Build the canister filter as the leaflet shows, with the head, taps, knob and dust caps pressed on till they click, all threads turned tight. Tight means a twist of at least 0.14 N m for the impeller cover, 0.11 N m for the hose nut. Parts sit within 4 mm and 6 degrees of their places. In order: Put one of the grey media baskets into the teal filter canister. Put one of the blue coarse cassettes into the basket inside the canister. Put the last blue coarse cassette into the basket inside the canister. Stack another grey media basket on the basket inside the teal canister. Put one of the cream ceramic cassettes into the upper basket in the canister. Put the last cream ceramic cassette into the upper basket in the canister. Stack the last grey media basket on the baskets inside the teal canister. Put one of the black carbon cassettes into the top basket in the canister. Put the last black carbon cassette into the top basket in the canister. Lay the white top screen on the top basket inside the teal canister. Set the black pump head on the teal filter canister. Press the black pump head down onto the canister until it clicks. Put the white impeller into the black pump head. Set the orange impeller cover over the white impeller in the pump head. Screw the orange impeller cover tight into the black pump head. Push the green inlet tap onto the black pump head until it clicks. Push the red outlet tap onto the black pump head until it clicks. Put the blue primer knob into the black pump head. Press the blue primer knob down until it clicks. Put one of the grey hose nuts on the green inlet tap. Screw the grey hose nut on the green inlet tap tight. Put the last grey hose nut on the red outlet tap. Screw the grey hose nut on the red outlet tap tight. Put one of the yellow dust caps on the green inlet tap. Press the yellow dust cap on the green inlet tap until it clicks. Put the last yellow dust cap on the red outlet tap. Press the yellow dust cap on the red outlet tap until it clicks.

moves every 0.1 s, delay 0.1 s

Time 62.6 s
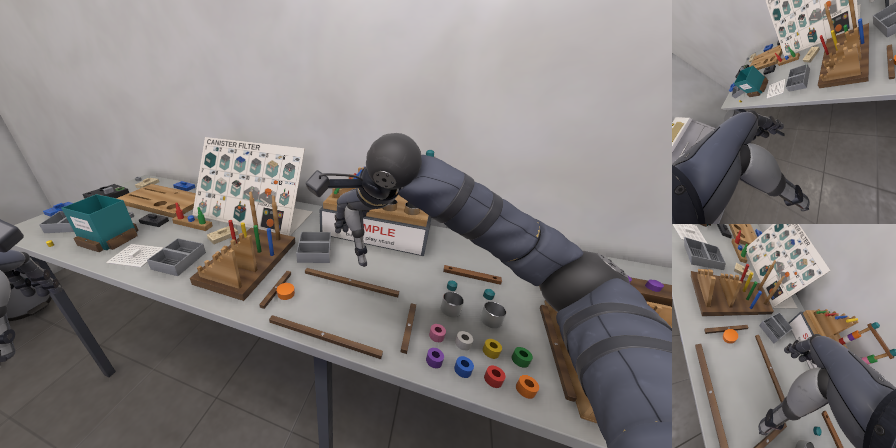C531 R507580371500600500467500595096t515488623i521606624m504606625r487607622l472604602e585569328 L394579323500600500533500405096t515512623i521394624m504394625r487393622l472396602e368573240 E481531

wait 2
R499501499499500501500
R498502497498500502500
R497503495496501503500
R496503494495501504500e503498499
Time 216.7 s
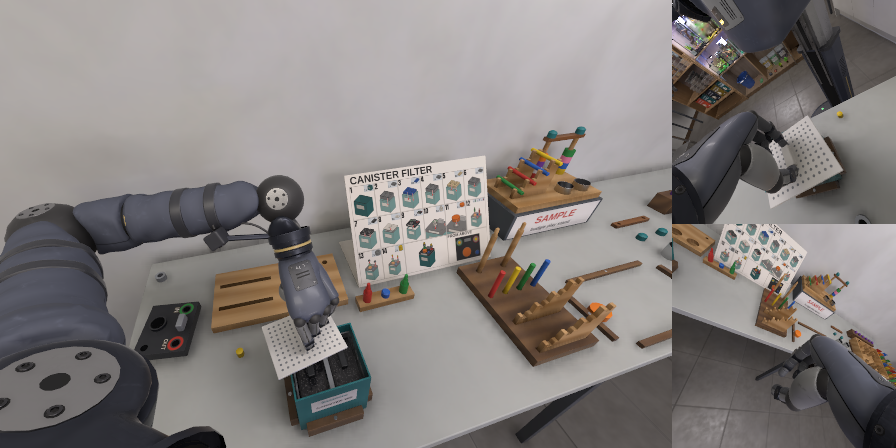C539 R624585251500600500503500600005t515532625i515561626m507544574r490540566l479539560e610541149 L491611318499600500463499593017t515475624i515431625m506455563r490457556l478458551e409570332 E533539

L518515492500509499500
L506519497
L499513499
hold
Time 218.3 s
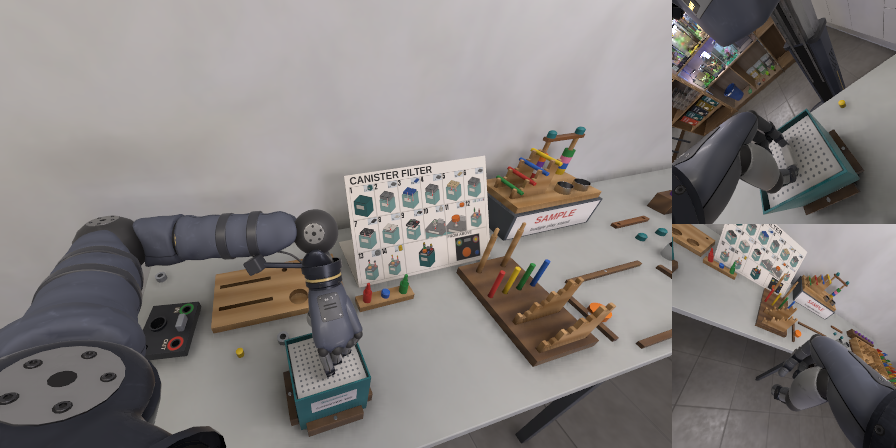C539 R624585251500600500503500600005t515532625i515561626m507544574r490540566l479539560e610541149 L496625316500600500471500596017t515475624i515431625m506455563r490457556l478458551e415577334 E533539

hold
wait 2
Lt500495499i501505499
Lt500501500i500501500
Lt500502500i500498500
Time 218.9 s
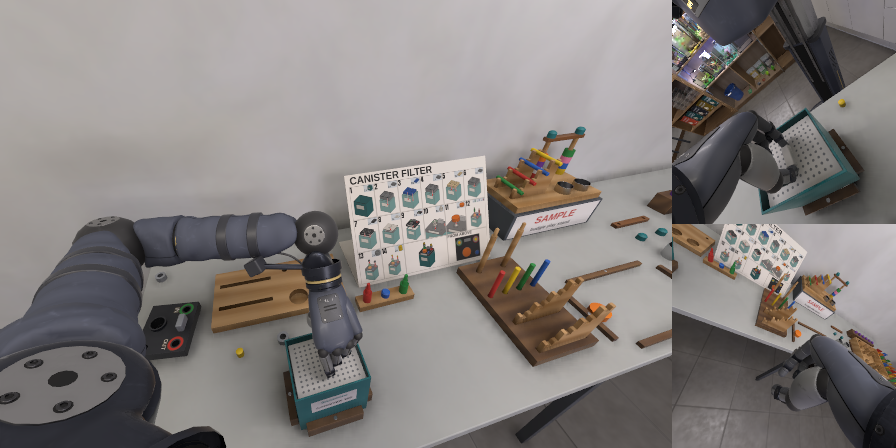C539 R624585251500600500503500600005t515532625i515561626m507544574r490540566l479539560e610541149 L496625316500600500471500596018t515475624i515431625m506455563r490457556l478458551e415577334 E533539

L500498500t500502500i500497500
L500488500t500503500i500496500
L497479501500499500500
L485479506500493500500t500503500i500499500m500501503r500502502l500501502
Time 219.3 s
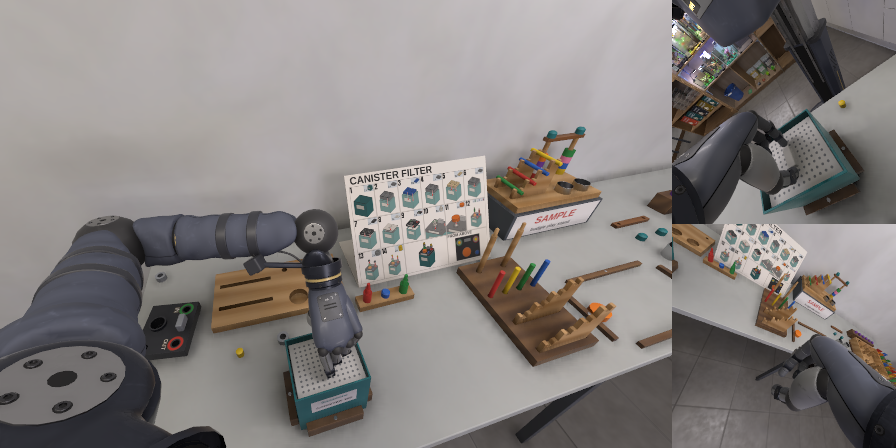C539 R624585251500600500503500600005t515532625i515561626m507544574r490540566l479539560e610541149 L496622316500600500471500596023t515478624i515427625m506455563r490457556l478458551e414576334 E533539

L472485511500487500500i500499500m500502507r500501504l500501503
L461495514500482500500m500502507r500502507l501502506
L456504516500479500500m500501507l500500504
L454508517500478500500m500500505r500500504l500500502
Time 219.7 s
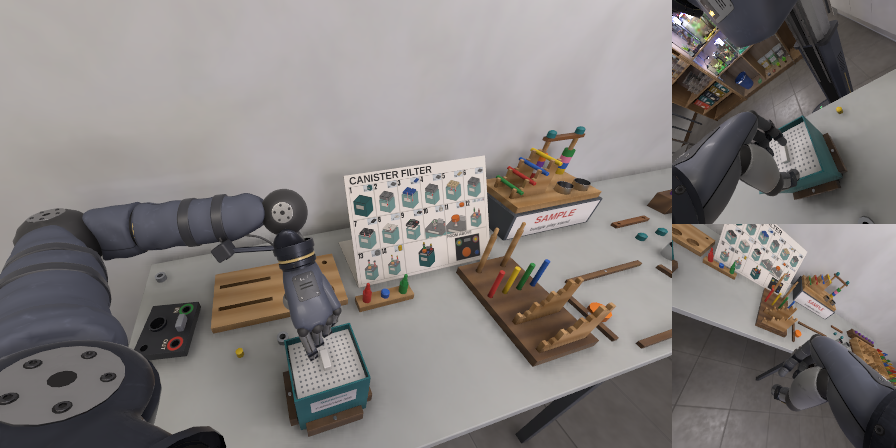C539 R624585251500600500503500600005t515532625i515561626m507544574r490540566l479539560e610541149 L483617321500600500451500587024t515481624i515426625m506457570r490459561l478460555e396564322 E533539

L455508517500478500500r500500502l500500502
L456508517500478500500r500500502
L455508517500478500500e481469463
L454508517500478500500r500500502l501500502
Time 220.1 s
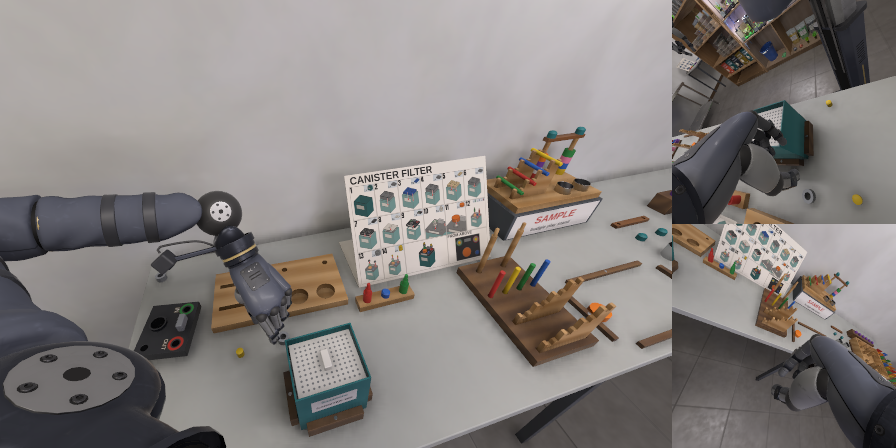C539 R624585251500600500503500600005t515532625i515561626m507544574r490540566l479539560e610542149 L463621328500600500425500566024t515481624i515426625m506457574r490459564l478460558e383548304 E533539

L455508517500478500500r500501501
L455508517500479501500m500500501r500501501
L455508517500479501500l500501501
L455508517500478500500
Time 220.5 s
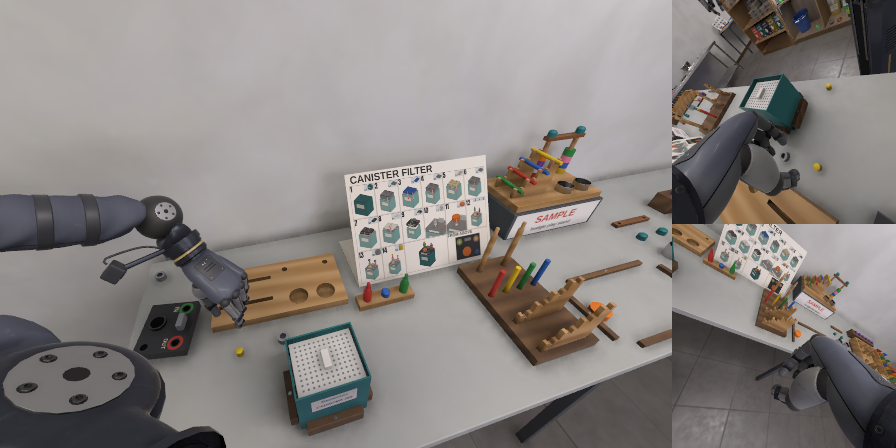C539 R624584251500600500503500600005t515532625i515561626m507544574r490540566l479539560e610541149 L443624336500600500407500538024t515481624i515425625m506457574r490460566l479460559e380538292 E533539

L455508517500478500500
L455508517500478500500
L456509517500479500500
L463514514500482501500
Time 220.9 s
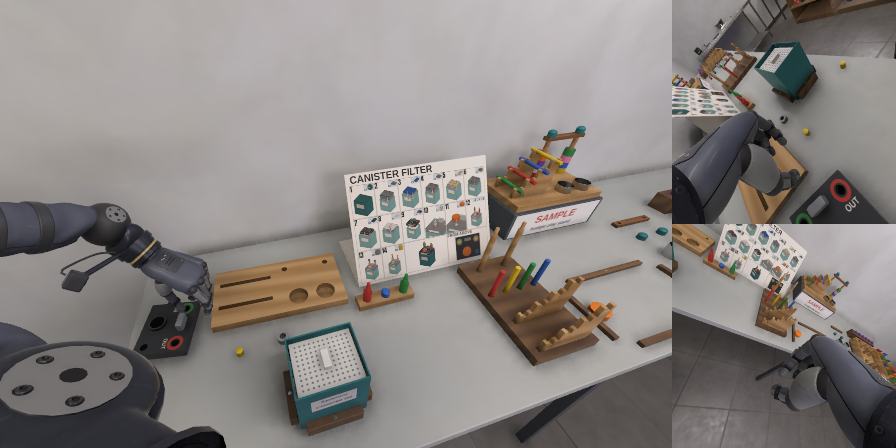C539 R624584251500600500503500600005t515532625i515561626m507544574r490540566l479539560e610541149 L423627343500600499400500505024t515481624i515425625m506457574r490460566l478461560e378536286 E533539

L472519511500486501500
L484521506501493500500
L495520502501498500500
L500513500
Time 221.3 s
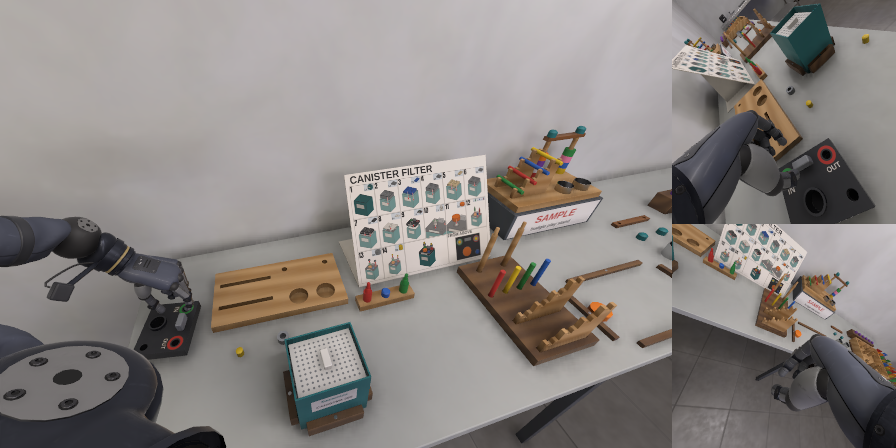C539 R624584251500600500503500600005t515532625i515561626m507544574r490540566l479539560e610541149 L413635347500600500401500488024t515481624i515425625m506457575r490460566l478461560e378540287 E533539

hold
L501500500
hold
hold
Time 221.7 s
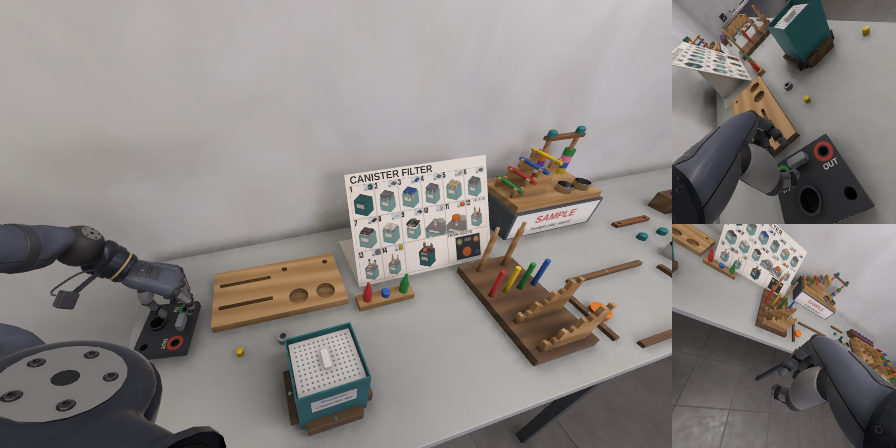C539 R624584251500600500503500600005t515532625i515561626m507544574r490540566l479539560e610541149 L413638347500600500401500488024t515481624i515425625m506457575r490460566l478461560e378540288 E533539

hold
L500510500t500495500i500504500
L500519500
L500519500i500504500e499513505
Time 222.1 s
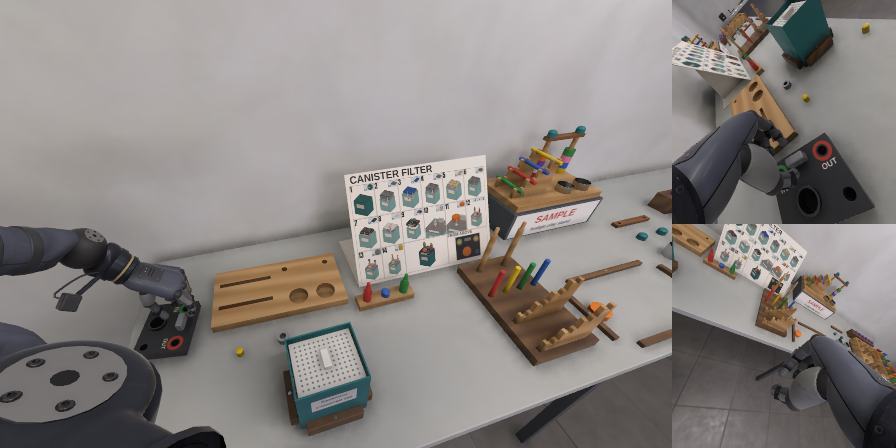C539 R624584251500600500503500600005t515532625i515561626m507544574r490540566l479539560e610541149 L413642347500600500401500488020t515477624i515428625m506457574r490460566l478461560e378542290 E533539

L500514500t500501500i500501500e499510503
L500507499t500497500i500503500m500500499r500500499l500500499e500505503
L500502499t500498500i500502500m500499500r500499500l501500500e500502501
hold
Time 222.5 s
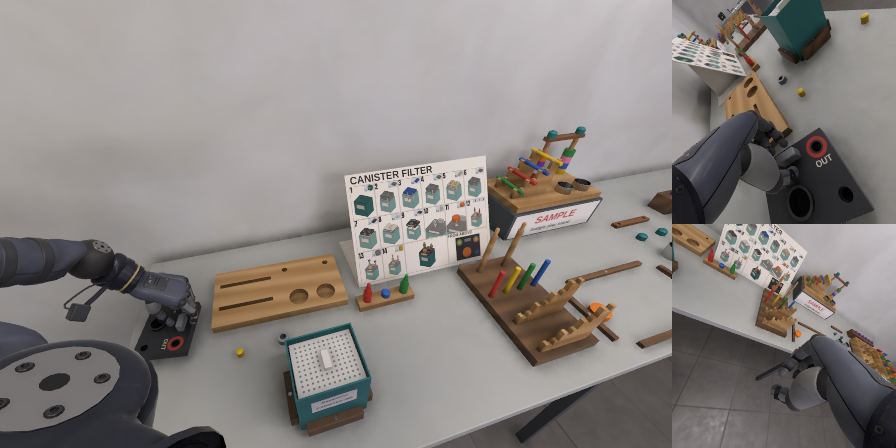C539 R624585251500600500503500600005t515532625i515561626m507544574r490540566l479539560e610541149 L413646347500600500401500488016t515475624i516431625m506457574r490460566l479461559e378545290 E533539

Lt500493499i500507499m500500498r500500498l500499498
Lt500497499i500503499m499500500r500501500l500499500
Lt500499500i500501500
Lt500499501i500502501m500500501r500500501l500500501
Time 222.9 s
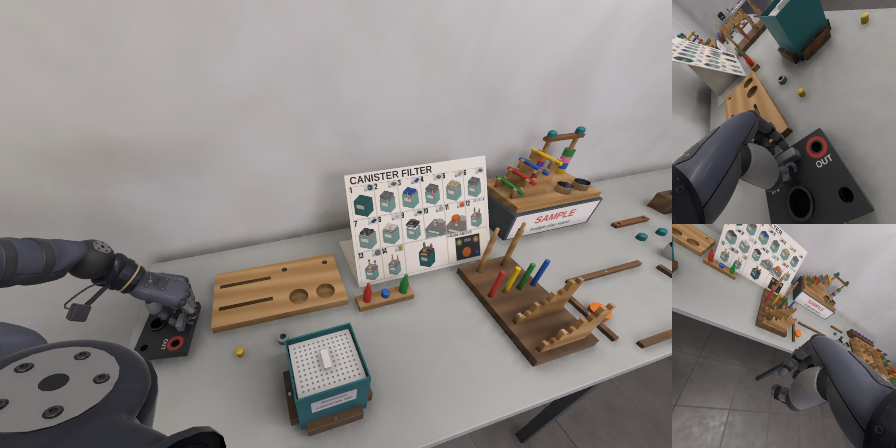C539 R624585251500600500503500600005t515532625i515561626m507544574r490540566l479539560e610541149 L413646347500600500401500488011t515471623i516434624m506456574r490460565l479460559e378545290 E533539

Li500501501
Lt500497500i500503500
Lt500495500i500505500
Lt500495500
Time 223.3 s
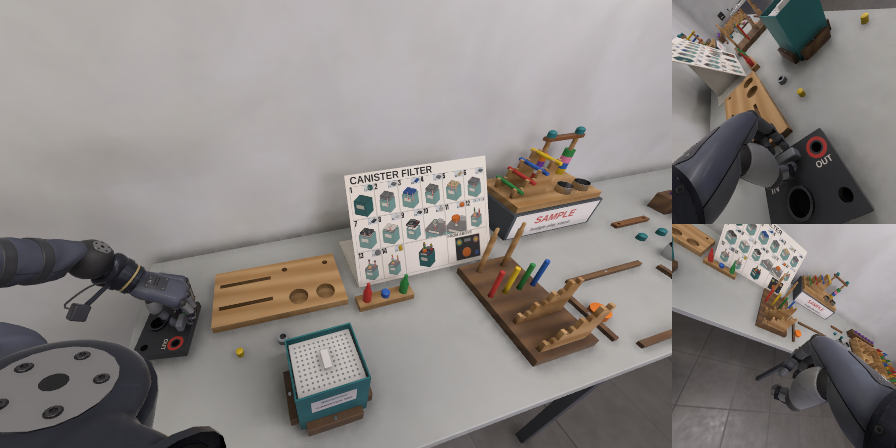C539 R624585251500600500503500600005t515532625i515561626m507544574r490540566l479539560e610541149 L413646347500600500401500488007t515469624i516437625m506456574r490460566l478460559e378545290 E533539

Li500505500
Lt500501500i500505500
Li501505500
Lt501486496i502512496
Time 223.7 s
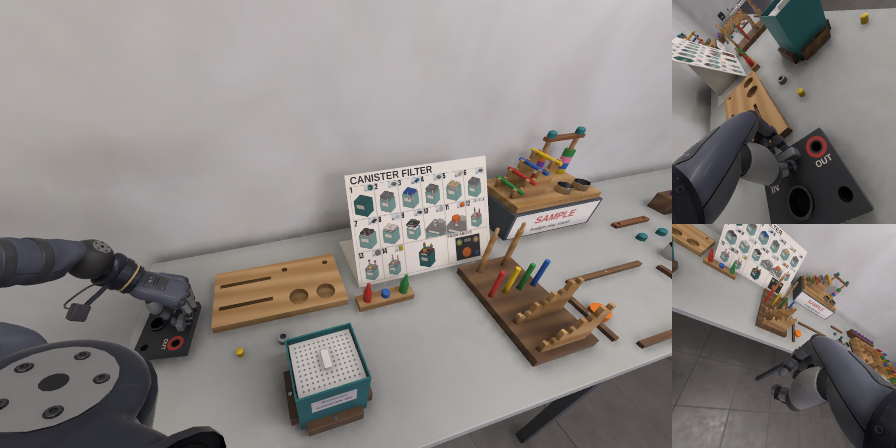C539 R624585251500600500503500600005t515532625i515561626m507544574r490540566l479539560e610541149 L413646347500600500401500488004t515469625i516441626m506456574r490460566l478460559e378545290 E533539

Lt503468487i505527487m500500497r500500497l500500498
Lt506455475i508538474l501500497
Lt507455473i509539473m500500497r500500497
L500498500t507455473i509540472m500500497r500500497l501499498
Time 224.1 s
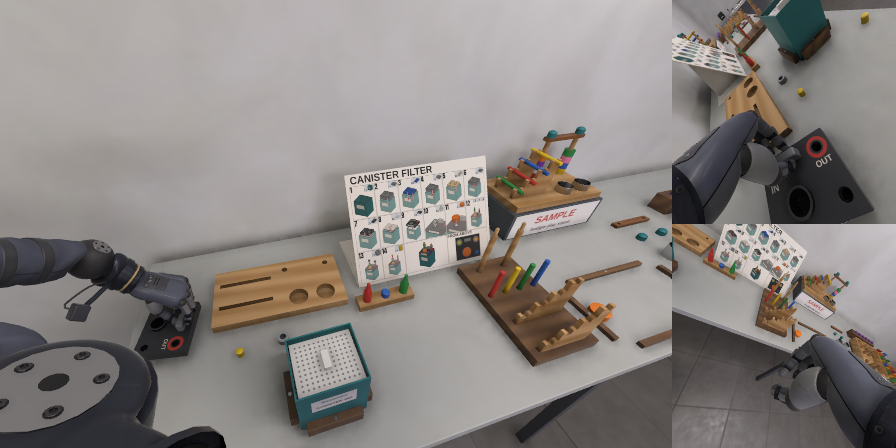C539 R624585251500600500503500600005t515532625i515561626m507544574r490540566l479539560e610541149 L413646347500600500401500488000t515465624i516443625m506456571r490460563l479460557e378545290 E533539

L501488500t506456474i509540473m500500497r500500497l500500498
L504476502i509542472m500500497l500500498
L516468507m500500497r500500497l500500498
L528466511500499501500
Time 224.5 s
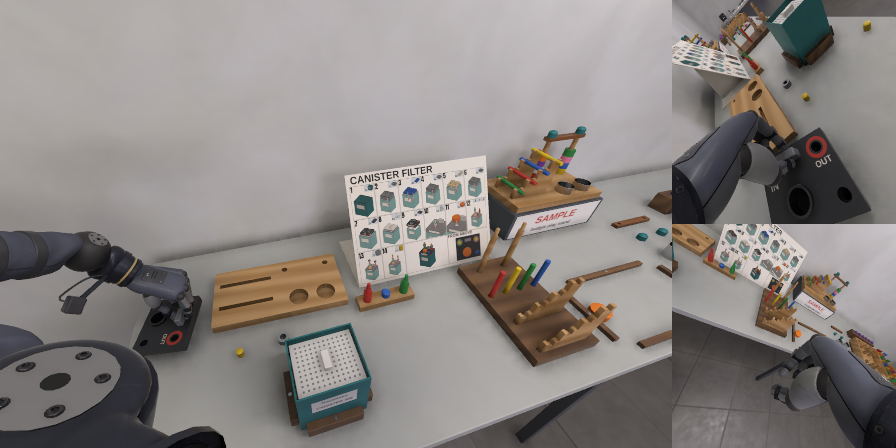C539 R624585251500600500503500600005t515532625i515561626m507544574r490540566l479539560e610541149 L416638348500600500401500488000t515465624i516443625m506456568r490460560l479460554e378543288 E533539

L538469515500498501500t507456474i509541473m500500497r500499497l500499498
L543474518500497500500
L545476519m500500497l500499498
L544476518500498500500
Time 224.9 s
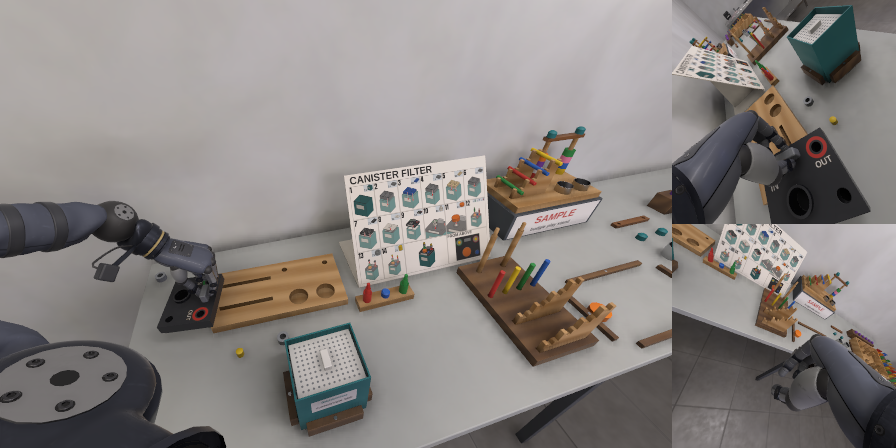C539 R624585251500600500503500600005t515532625i515561626m507544574r490540566l479539560e610541149 L433626356500600500401500485000t515464624i516443625m507456565r490459557l478459552e379541292 E533539

L545476514500497500500m500499498r499499499
L546475509500497500500
L546474503500498500500
L546473499500498500500r500498499
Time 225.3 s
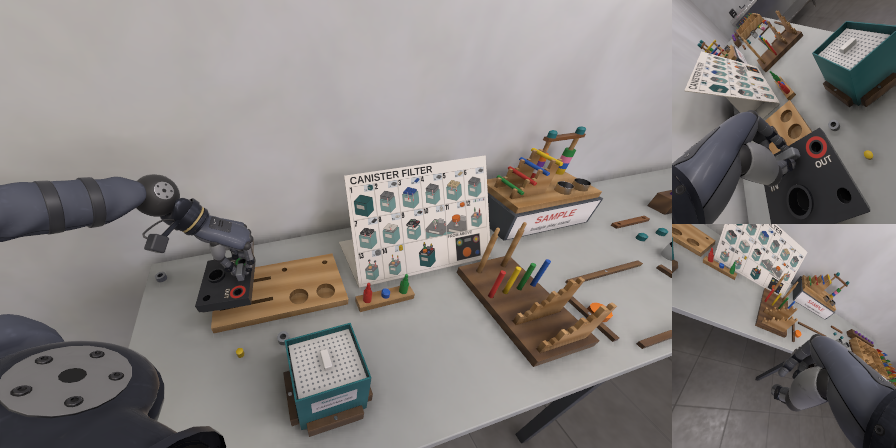C539 R624585251500600500503500600005t515532625i515561626m507544574r490540566l479539560e610541149 L453616360500600500402500481001t515464624i516443625m507455563r490459556l478459551e382544300 E533539

L546474494500497500500
L546474490500497500500
L544474485500497500500
L543474483500497500500
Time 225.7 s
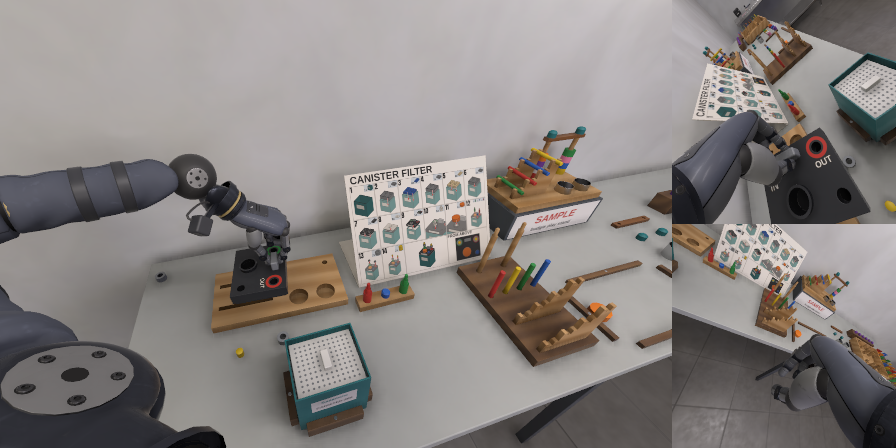C539 R624585251500600500503500600005t515532625i515561626m507544574r490540566l479539560e610541149 L473605356500600500403500478001t515464624i516443625m507455563r490457556l478459551e385550307 E533539

L543474480500497500500
L542475478
L541475476499498500500
L540476475499497500500
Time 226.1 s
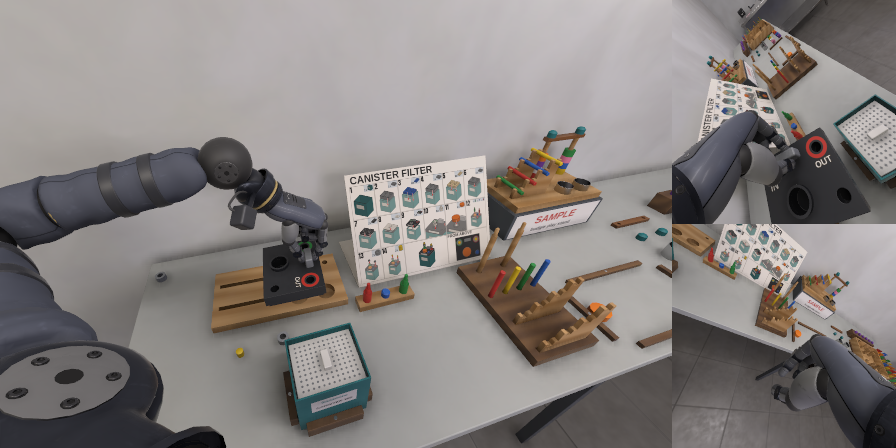C539 R624585251500600500503500600005t515532625i515561626m507544574r490540566l479539560e610541149 L492594347500600500403500474001t515464624i516443625m507455563r490457556l478459551e393559319 E533539

L537478476500497501500e533518533
L532480477500498501500
L526483481
L519488485500499500500
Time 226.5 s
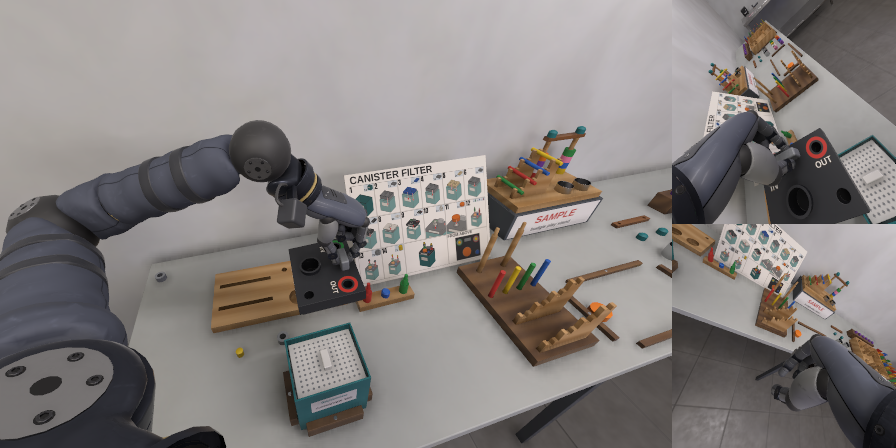C539 R624585251500600500503500600005t515532625i515561626m507544574r490540566l479539560e610541149 L506586338500600500404500471001t515464624i516443625m507455563r490457556l478459551e407565332 E533539

L509493492
L502497497t508457474
L499499500499500500500
L499499500
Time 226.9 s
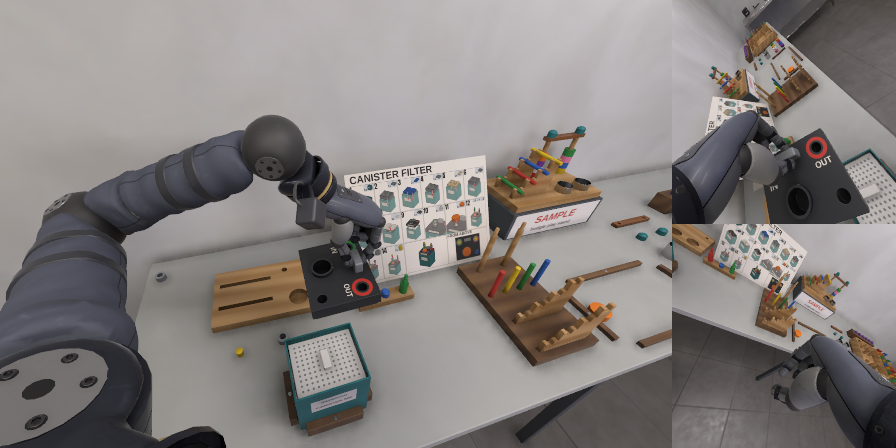C539 R624585251500600500503500600005t515532625i515561626m507544574r490540566l479539560e610541149 L509585336500600500404500471001t515464624i516443625m507455563r490457556l478459551e411566334 E533539

hold
B500500499
B500500491
B500500476
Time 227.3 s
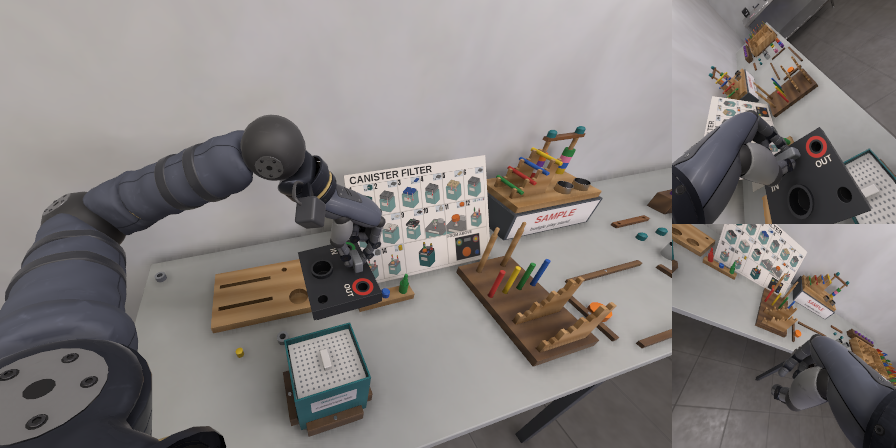C539 R624585251500600500503500600005t515532625i515561626m507544574r490540566l479539560e610541149 L508585336500600500404500471001t515465624i516443625m507455563r490457556l478459551e411566334 E533539

R500500498 L501499499 B500500459
B500500445
L502498498 B500500436
R501500498 L502498498500500501500 B500500433
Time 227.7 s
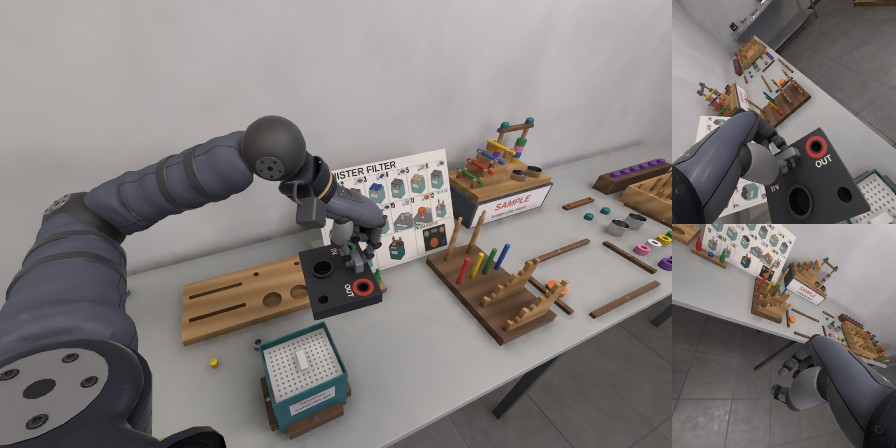C539 R624585251500600500503500600005t515532625i515561626m507544574r490540566l479539560e610541149 L509585336500600500404500471001t515465624i516443625m507455563r490457556l478459551e411566334 E533539

B499500435
B499500440
L498498500 B499500450
B500500464
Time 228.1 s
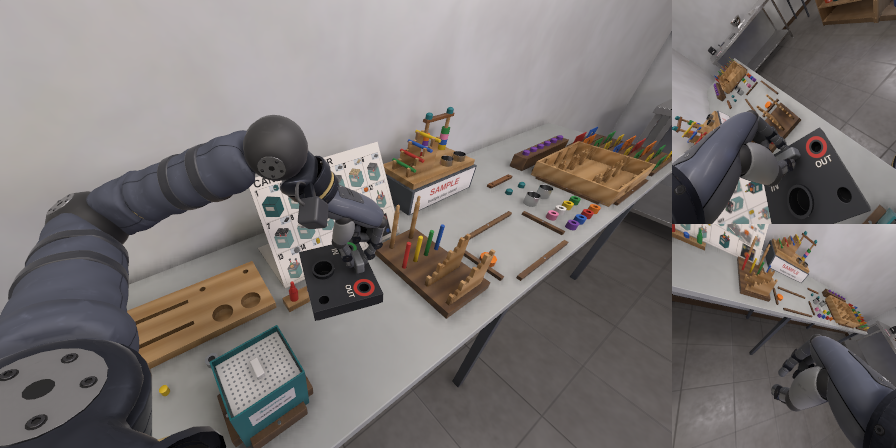C539 R624585251500600500503500600005t515532625i515561626m507544574r490540566l479539560e610541149 L509585336500600500404500471001t515465624i516443625m507455563r490457556l478459551e411566334 E533539

R500500501 B500500481
L498499501 B502500495
R499500502 B509500501
B521500502
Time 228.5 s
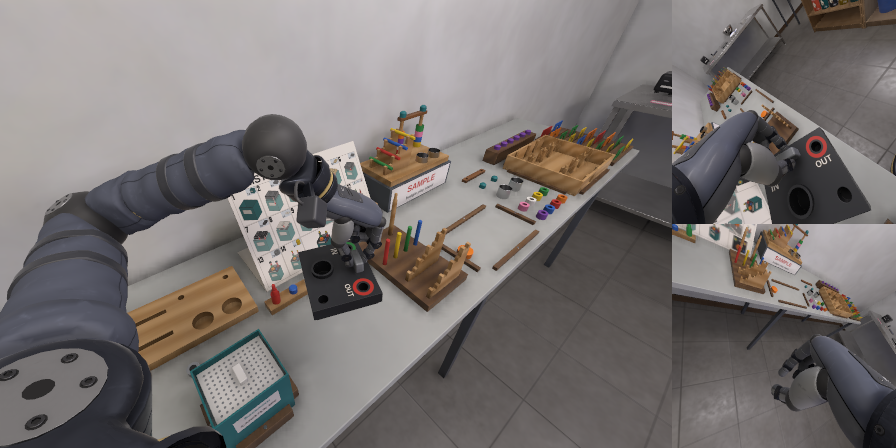C539 R624585251500600501503499600005t515532625i515561626m507544574r490540566l479539560e611541150 L509584336500600500404500471001t515465624i516443625m507455563r490457556l478459551e412566335 E533539

B532500504
L504501504 B542500506
B551501506
R500500502 B558501505
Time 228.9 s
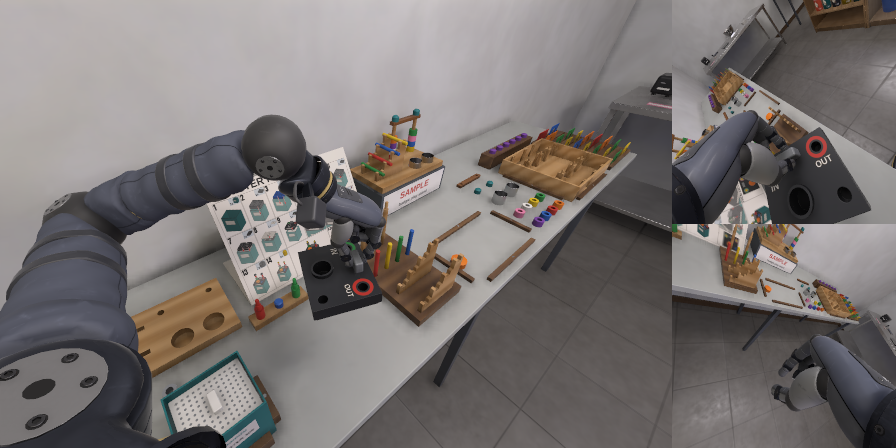C539 R624585251500600501503499600005t515532625i515561626m507544574r490540566l479539560e610541149 L509585336500600500404500471001t515465624i516443625m507455563r490457556l478459551e411566334 E533539

Lt509456474 B562501504
B564501502
B565501502
B565501501
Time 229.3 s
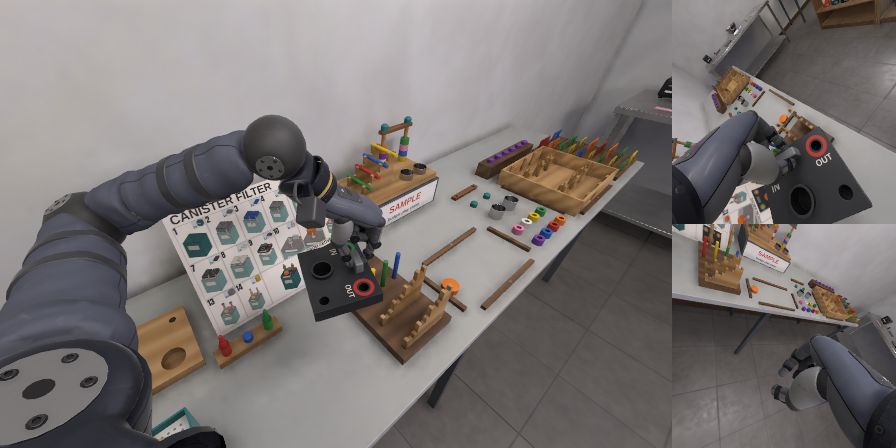C539 R624585251500600500503500600005t515532625i515561626m507544574r490540566l479539560e610541149 L509585336500600500404500471001t516465624i516443625m507455563r490457556l478459551e411566334 E533539

B562501501
B556501500
B549501499
B541501499
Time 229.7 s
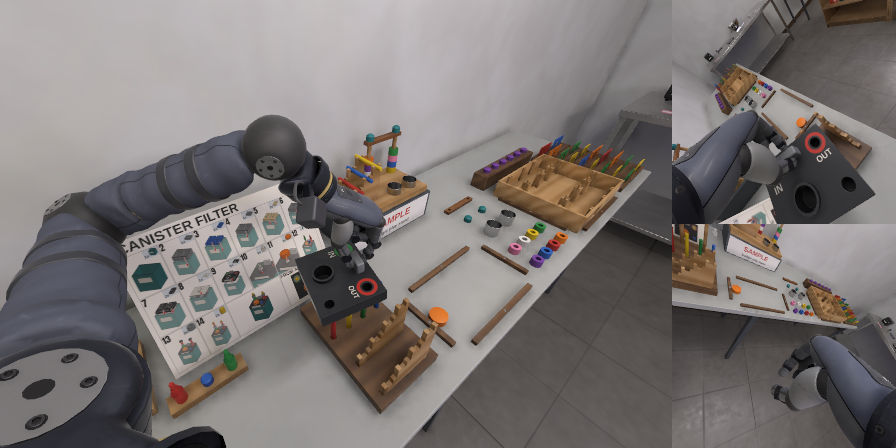C539 R624585251500600500503500600005t515532625i515561626m507544574r490540566l479539560e610541148 L508585335500600499404499471001t518464624i516443625m507455563r490457556l478459551e411566333 E533539

B531501498
B520501498
Lt505457474 B509501498
B502501500
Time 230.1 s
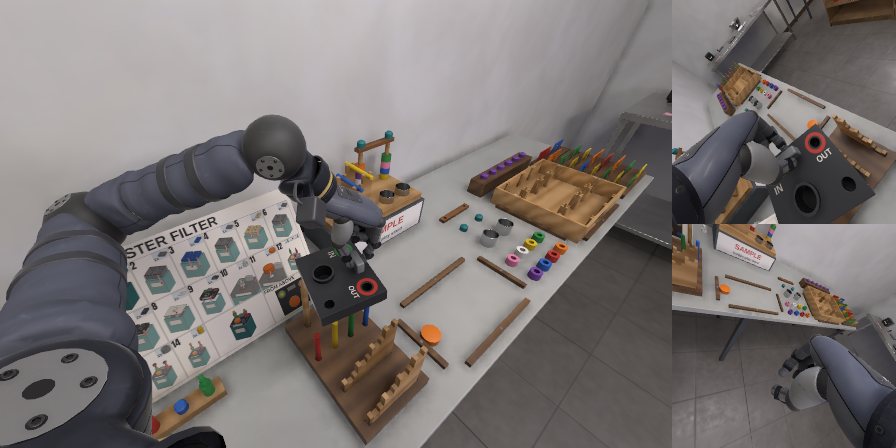C539 R624585251500600500503500600005t515532625i515561626m507544574r490540566l479539560e609541148 L508585335500600499404499471001t518465624i516443625m507455563r490457556l478459551e410566333 E533539

B500501505
B500501512
B500501519
B500501524
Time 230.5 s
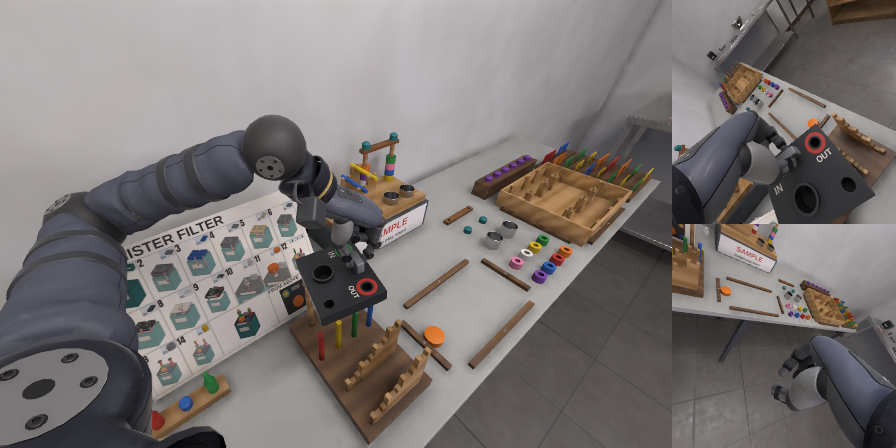C539 R624585251500600500503500600005t515532625i515561626m507544574r490540566l479539560e610541149 L509585336500600500404500471001t517465624i516443625m507455563r490457556l478459551e411566334 E533539

R500500501 L499499501 B500501529
B500501534
B500501539
B500501543
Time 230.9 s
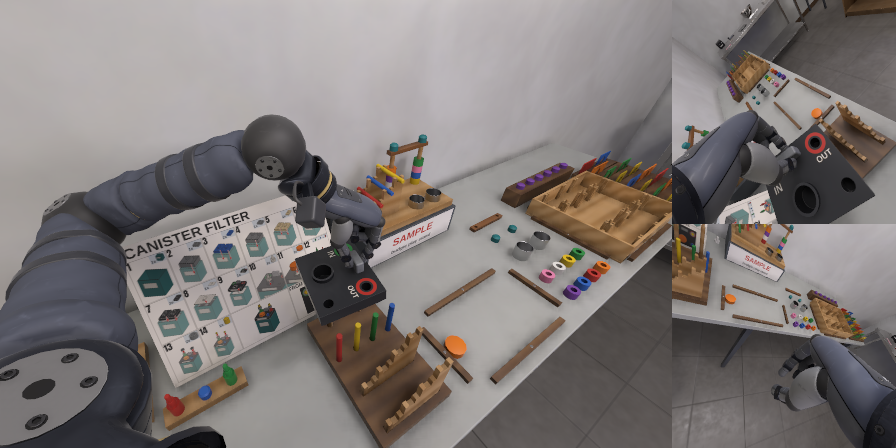C539 R624585251500600500503500600005t515532625i515561626m507544574r490540566l479539560e610541149 L508585336500600500404500471001t517465624i516443625m507455563r490457556l478459551e411566334 E533539

R500500501 B500501548
L499499500 B500501553
B499501557
B499501561
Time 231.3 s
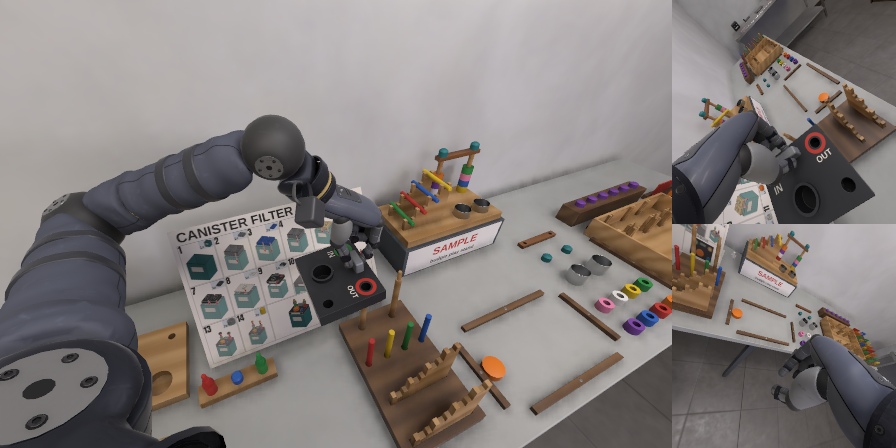C539 R624585251500600500503500600005t515532625i515561626m507544574r490540566l479539560e610542149 L508585336500600500404500471001t517465624i516443625m507455563r490457556l478459551e410566333 E533539

B500501565
R499500500 Lt504457474 B500501568
B500501570
B499501574
